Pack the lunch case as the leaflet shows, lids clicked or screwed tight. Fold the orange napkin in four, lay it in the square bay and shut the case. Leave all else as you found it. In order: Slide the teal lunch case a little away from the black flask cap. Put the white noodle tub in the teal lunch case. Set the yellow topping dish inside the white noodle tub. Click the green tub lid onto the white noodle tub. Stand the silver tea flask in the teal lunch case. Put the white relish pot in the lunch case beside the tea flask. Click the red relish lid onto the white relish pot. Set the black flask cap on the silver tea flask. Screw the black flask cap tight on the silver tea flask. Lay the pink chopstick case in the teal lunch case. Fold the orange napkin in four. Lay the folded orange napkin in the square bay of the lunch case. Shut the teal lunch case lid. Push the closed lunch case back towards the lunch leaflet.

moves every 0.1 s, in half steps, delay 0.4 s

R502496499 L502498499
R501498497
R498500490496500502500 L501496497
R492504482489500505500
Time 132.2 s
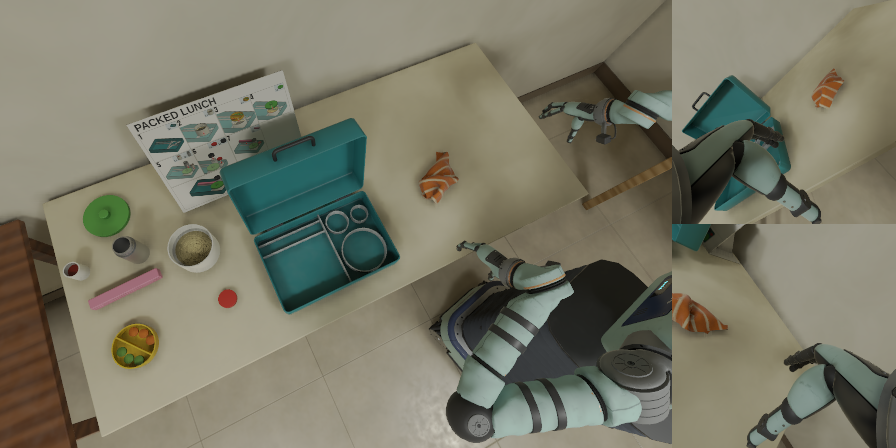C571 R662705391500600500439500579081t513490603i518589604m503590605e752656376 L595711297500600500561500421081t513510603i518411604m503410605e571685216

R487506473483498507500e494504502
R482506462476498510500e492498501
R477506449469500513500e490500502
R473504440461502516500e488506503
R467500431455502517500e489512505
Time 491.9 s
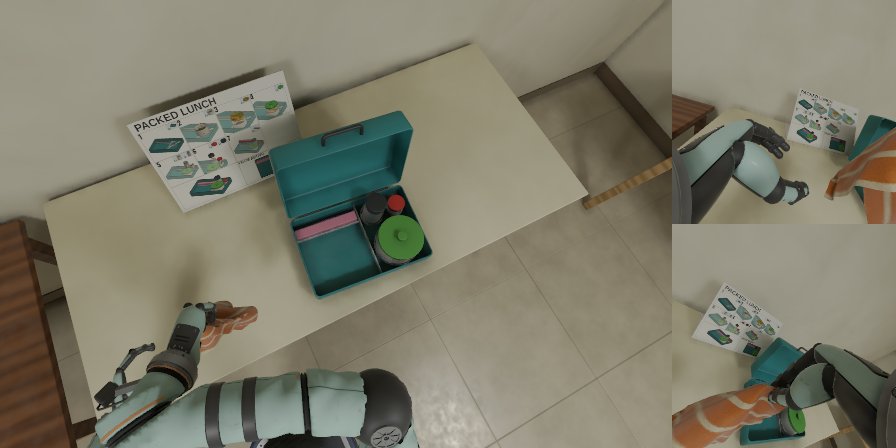C571 R449658260504598520520479596000t512531605i517542605m503539605e518628229 L412705243566542563569500428044t513489604i518432605m503433605e383740148

hold
hold
hold
L516504502502488499500t500498500i500501500m500501500
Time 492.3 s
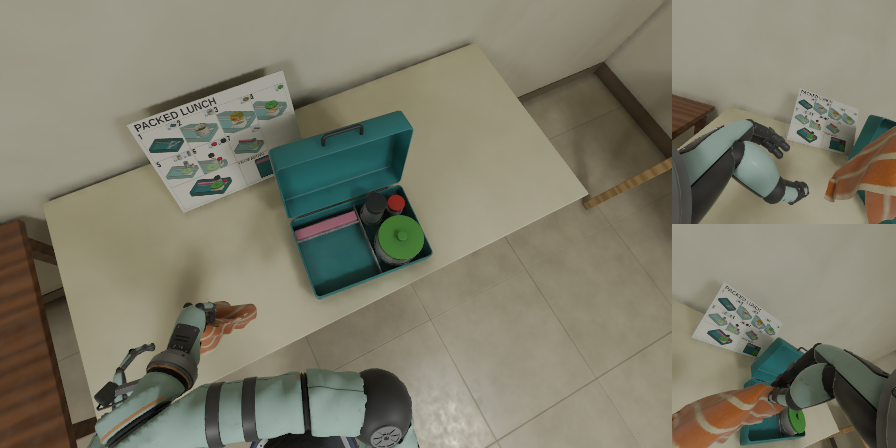C571 R449658260504598520520479596000t512531605i517542605m503539605e518628229 L412705243566542563569500428044t513489604i518432605m503433605e383740148

L533514506502478499500t500496500i500502500
L542518508502474499500t500492500i500505500m500502500
L542518508504472498500t500498500i500502500m500501500
L542518508504472498500t500501500
L543516510504472498500t500503500i500499500e567522520
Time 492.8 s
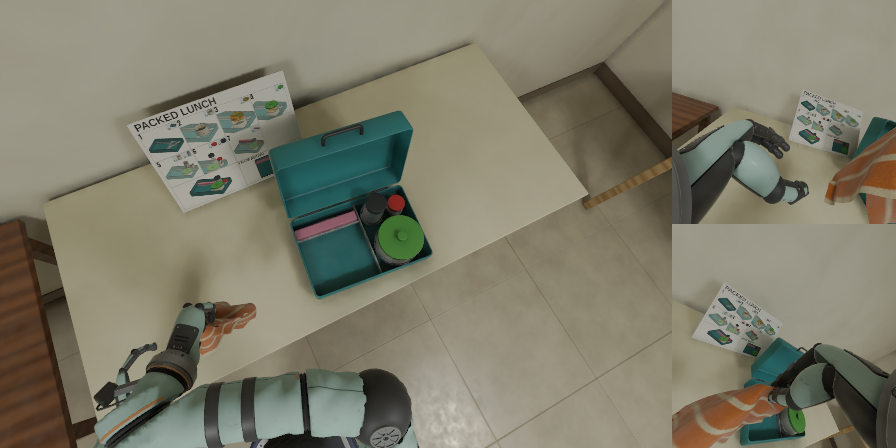C571 R449658260505598520520479596000t512531605i517542605m503539605e518628229 L414706243562541567573500432043t513488604i518433605m503433605e385741149

L542518517502476499500i500499500e543508521
L538518523502482499500e520496522
L529516529502490499500e507492521
L522516532500496500500e494486522
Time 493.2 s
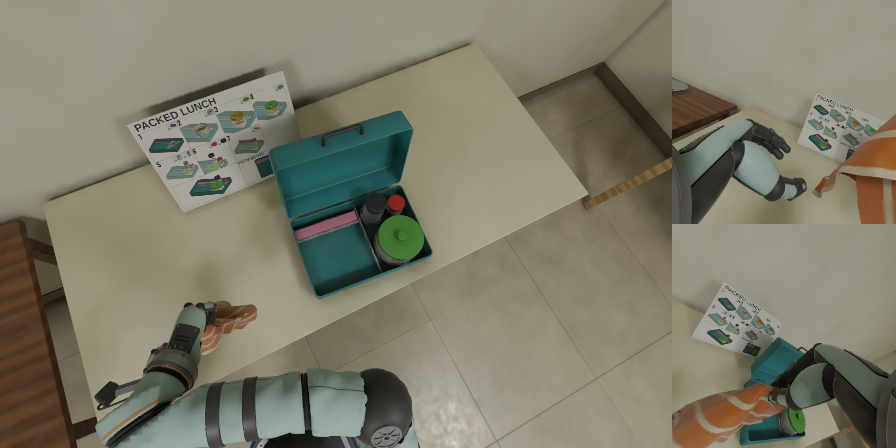C571 R449658260504598520520479596000t512531605i517542605m503539605e518628229 L423711246547539579586500449038t513485604i518435605m503434605e400749153

L517512530e481480523
L513508525e486484519
L509504516e496492510
L505500507
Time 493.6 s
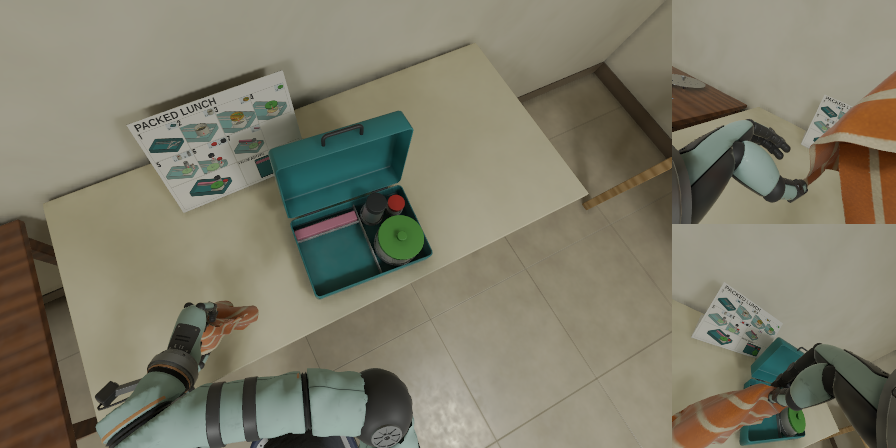C571 R449658260504598520520479596000t512531605i517542605m503539605e518628229 L430715252538538585591500459040t513487604i518435605m503434605e406749157

L503498501
L502498499
L500498500
hold
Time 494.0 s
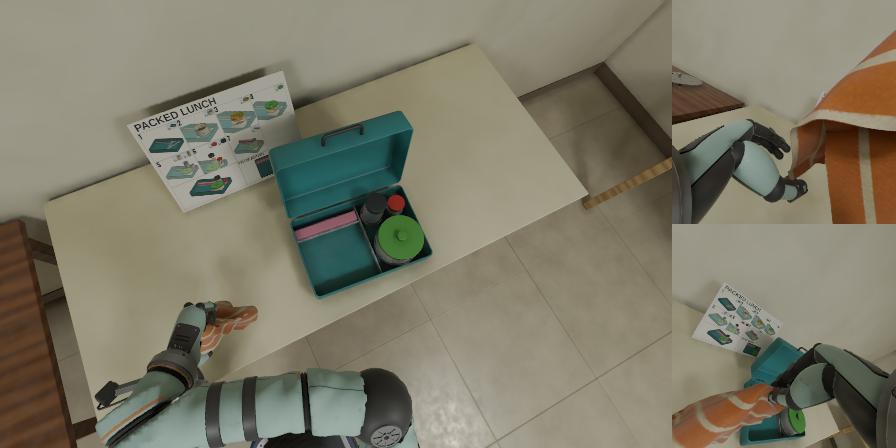C571 R449658260504598520520479596000t512531605i517542605m503539605e518628229 L432718257537538585592500460040t513487604i518435605m503434605e405746161

hold
hold
hold
L502500499t500495500i500505500m500505500
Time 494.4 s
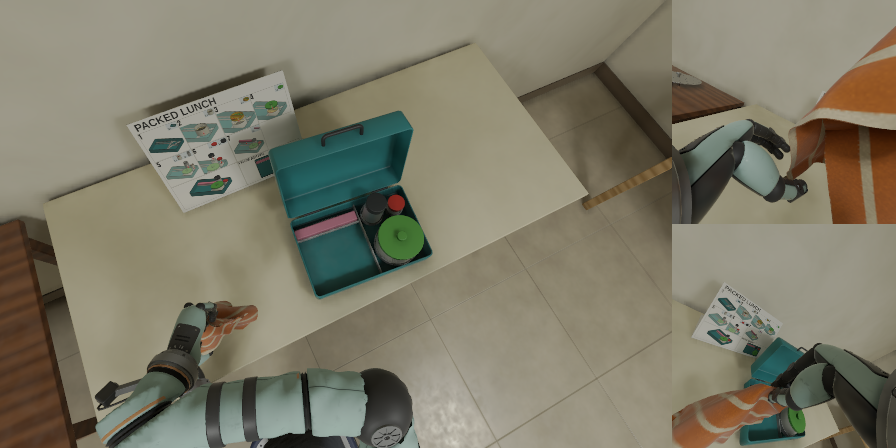C571 R449658260504598520520479596000t512531605i517542605m503539605e518628229 L432718258537538585591500460040t513487604i518435605m503434605e405746161

L503504501
L503502501i500505500m500505500
Lt500496500i500506500m500505500
Lt500496500i500506500m500505500
Li500506500m500505500
Lt500496500i500506500m500505500
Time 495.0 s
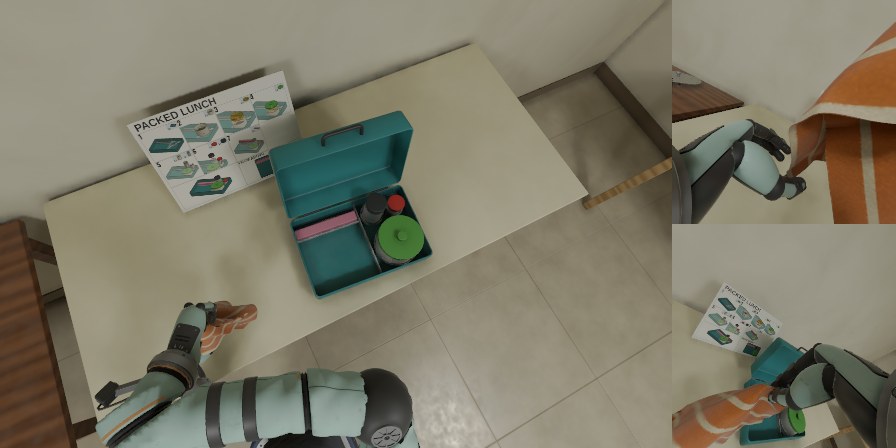C571 R449658260504598520520479596000t512531605i517542605m503539605e518628229 L432719258537538585591500460032t513483604i518439605m503439605e405746161

Lt500496500i500506500m500505500
Lt500496500i500506500m500505500
Lt500496500i500506500m500505500
Lt500496500i500506500m500505500
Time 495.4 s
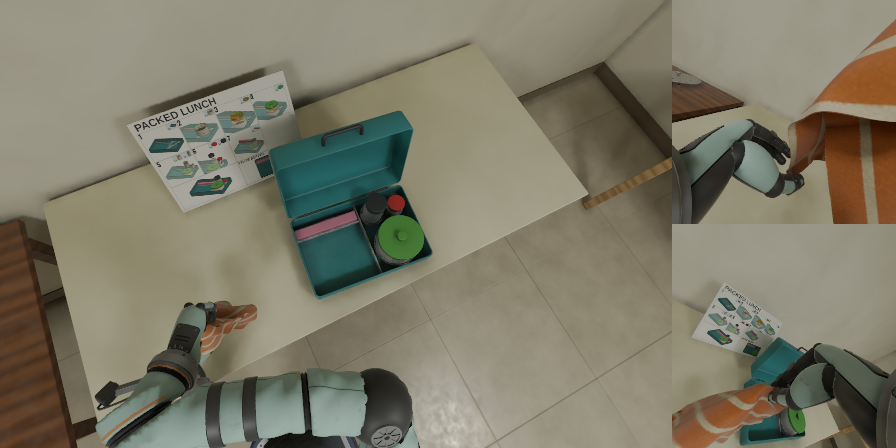C571 R449658260504598520520479596000t512531605i517542605m503539605e518628229 L433719258537538585591500460022t513479604i518445606m503444605e405746161

Lt500495500i500506500m500505500
Lt500495500i500505499m500505500
Lt500495500m500505500
Lt500495500i500503499m500505500
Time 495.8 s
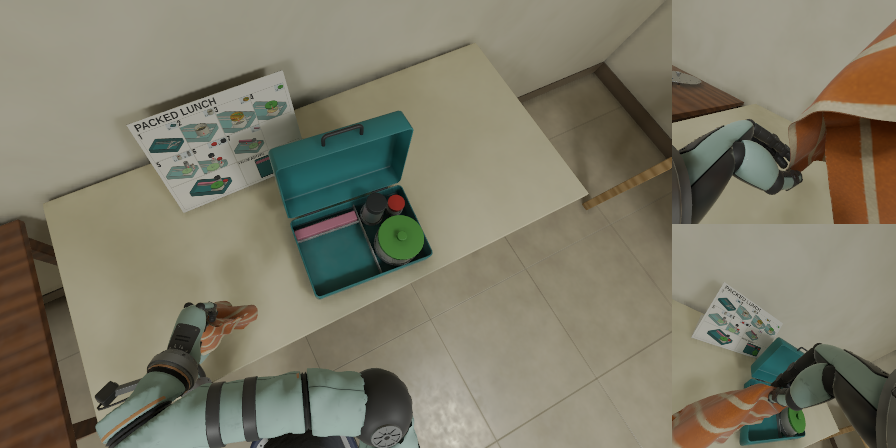C571 R449658260504598520520479596000t512531605i517542605m503539605e518628229 L433719258537538585591500460011t513475604i518452606m503450605e405746161

Lt500495500i500504499m500505500
Lt500494500m500505500
Lt500493500
hold
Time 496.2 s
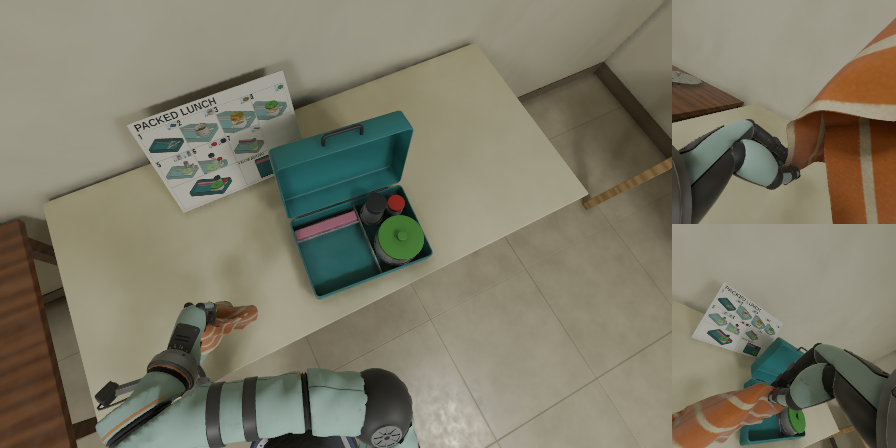C571 R449658260504598520520479596000t512531605i517542605m503539605e518628229 L433719258537538585591500460000t513470605i518458605m503456605e405746161

Lt500491497i499506498m501504498
Lt501485495i498510496m501505497
Lt501481494i498512495m501507497
Lm501506497
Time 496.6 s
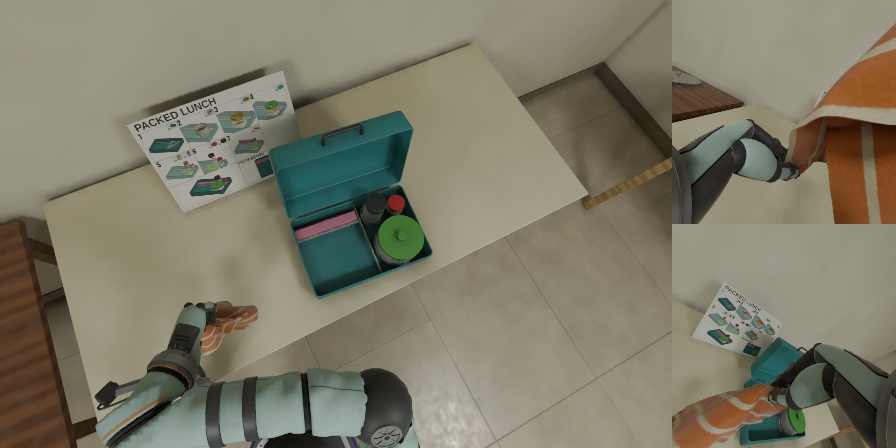C571 R449658260504598520520479596000t512531605i517542605m503539605e518628229 L433719258537538585591500460000t513468606i519458605m503460606e405746161

hold
hold
Li495509496
hold
hold
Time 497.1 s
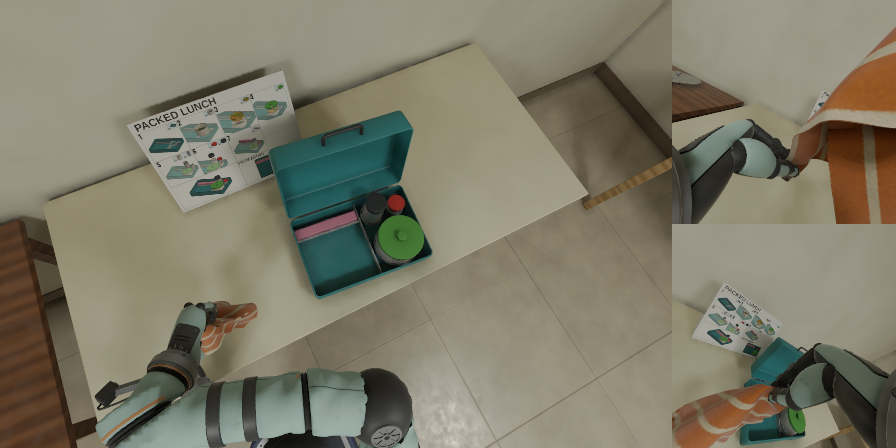C571 R449658260504598520520479596000t512531605i517542605m503539605e518628229 L433719258537538585591500460000t513466606i521460605m503461606e405746161

Li496510496
hold
Lt502482494
hold
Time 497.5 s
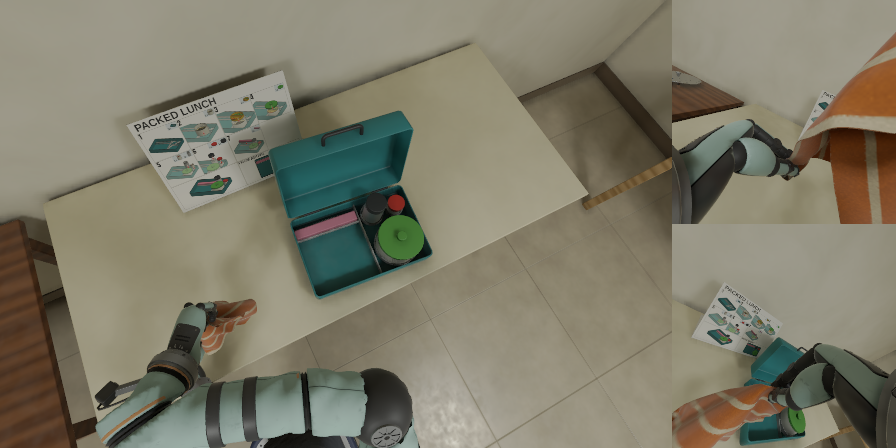C571 R449658260504598520520479596000t512531605i517542605m503539605e518628229 L433719258537538585591500460000t512466606i520459605m504461606e405746161

Li498511495
hold
hold
hold
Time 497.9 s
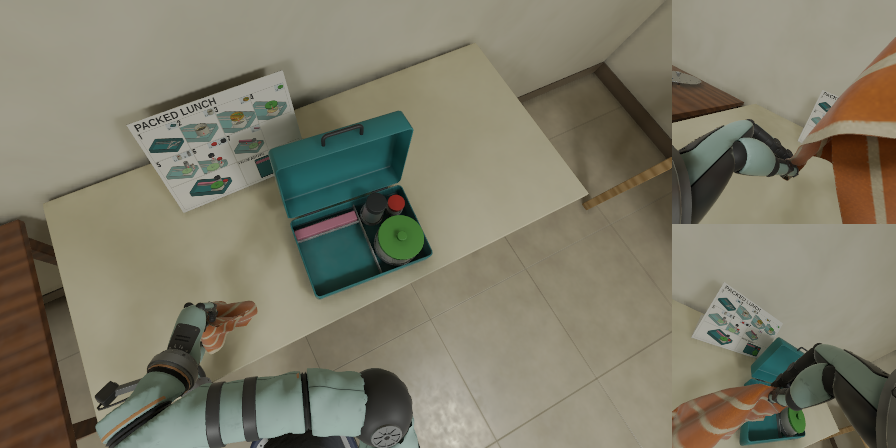C571 R449658260504598520520479596000t512531605i517542605m503539605e518628229 L433719258537538585591500460000t512466606i519459605m504461606e405746161

hold
hold
hold
hold
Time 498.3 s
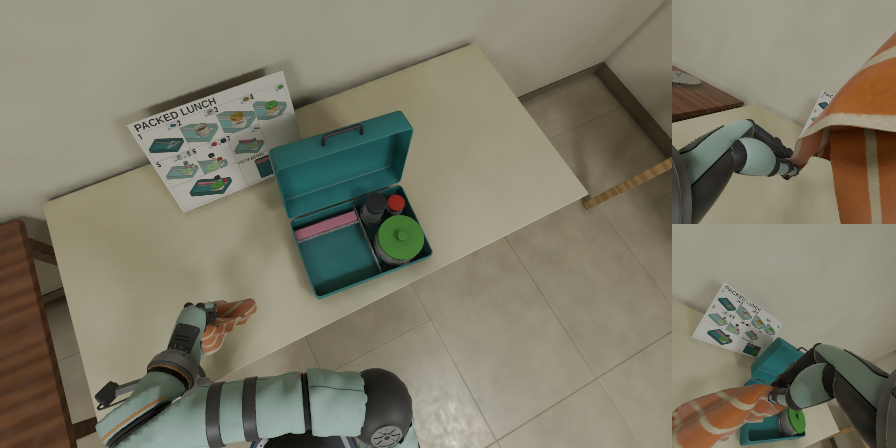C571 R449658260504598520520479596000t512531605i517542605m503539605e518628229 L433719258537538585591500460000t513465606i521459605m504461606e405746161

hold
hold
hold
hold
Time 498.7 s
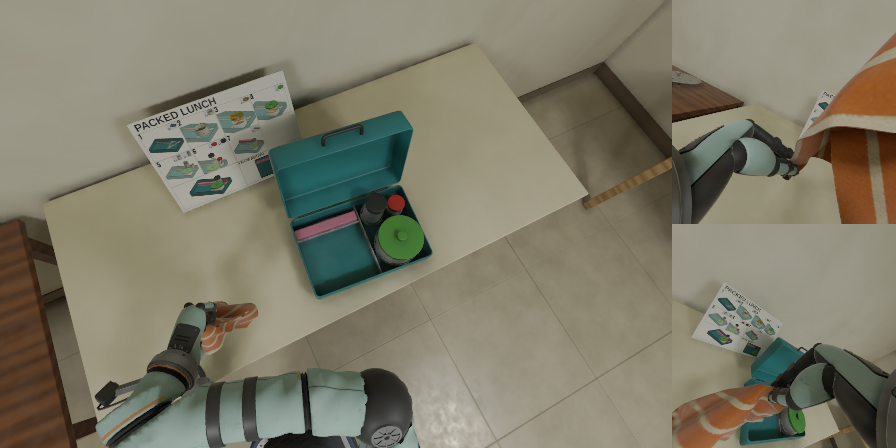C571 R449658260504598520520479596000t512531605i517542605m503539605e518628229 L433719258537538585591500460000t513465606i521459605m504461606e405746161

hold
hold
R509510501498496505500 L490486491497506508500
R516522502496490510500 L479474485492512516500
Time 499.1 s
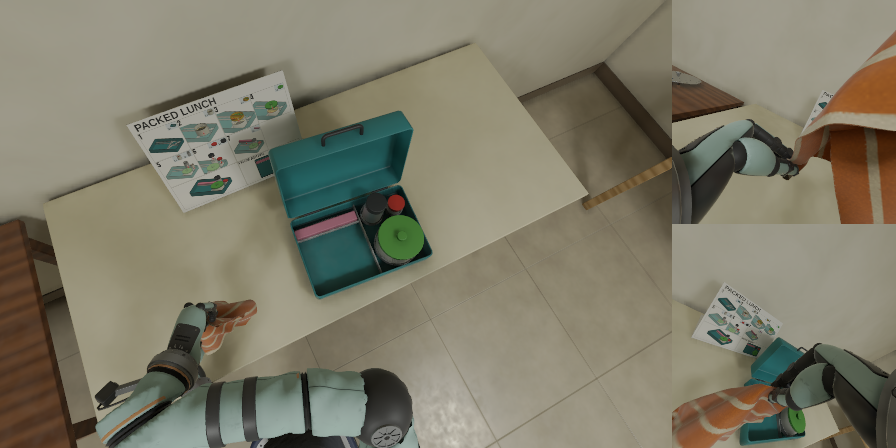C571 R449658260504598520520479596000t512531605i517542605m503539605e518628229 L433719258537538585591500460000t513465606i521459605m504461606e405746161

R519528505495486513500 L475468482491516519500
R520532507495486513500 L473466481490518522500e443468504
R519532505493484514500 L471464482488520524500
R519532505493484514500 L471464482488520522500
R521532504493486514500 L472464479488518522500
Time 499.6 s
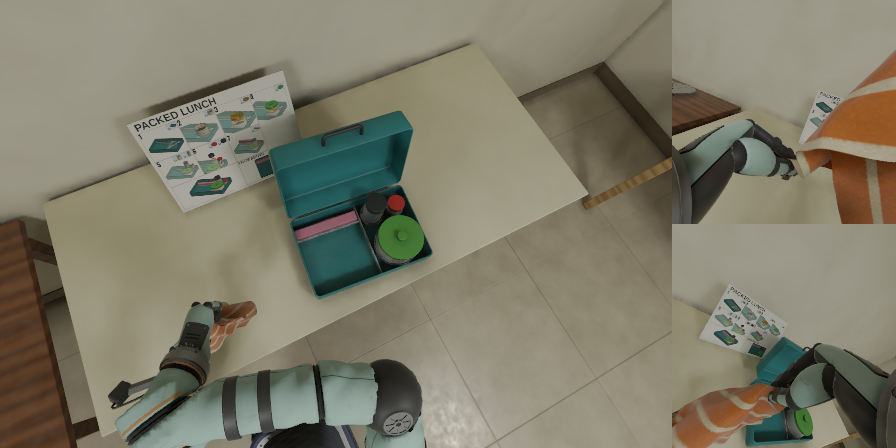C571 R451662261498598519516482597000t512531605i517542605m503539605e522630232 L429716256539544581589506454000t513465606i521459605m504461606e401744161

R521532504493486514500 L472464479488518524500
R521532504495484513500 L473464481490520524500
R519534505495484513500 L473464481490520522500
R517536504493486514500 L477464481488518522500
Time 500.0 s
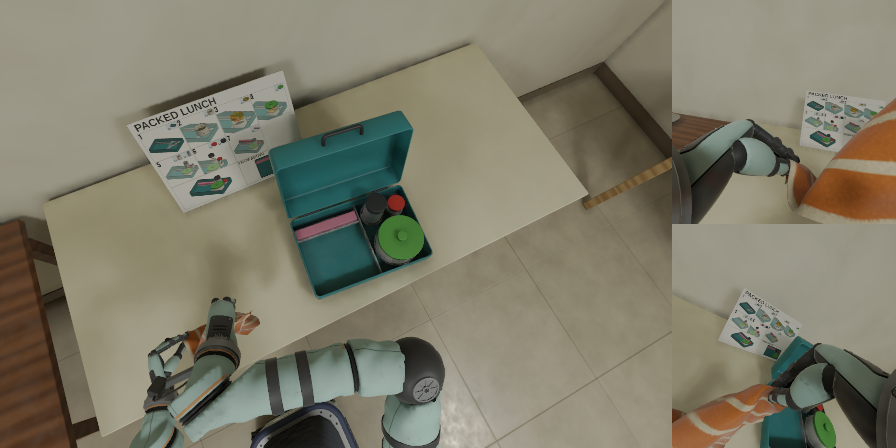C571 R455670262486598513506488599000t512531605i517542605m503539605e533638239 L423709252541558570579516441000t513465606i521459605m504461606e390737162

R517536504493486514500 L480466484488518522500
R514540503493484514500 L486468488488518522500
R511542500493484514500 L496468491488518522500
R507546497494486516500 L504468494490518522500
